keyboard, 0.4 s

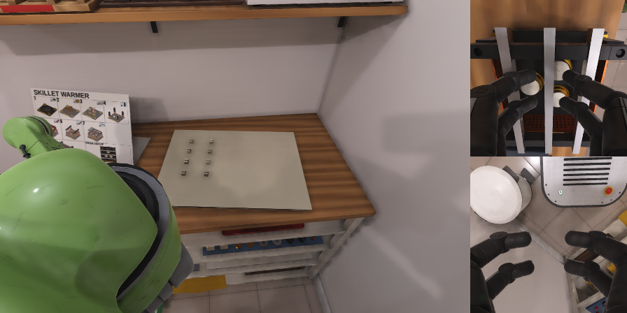R 239 833 -92, 1 100 0, -78 0 63, 34, tips 19 -25 130, 18 25 131, -18 25 131, -18 -25 130. L -525 613 436, -2 100 0, 9 0 -100, 29, tips 18 23 146, 18 -22 146, -18 -22 146, -18 22 146. Base. Head 39 46. Camera 1601, 0 72 70, 100 0 0

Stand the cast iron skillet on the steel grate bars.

L> d44 r28 w46 i4 e13 j4 z13
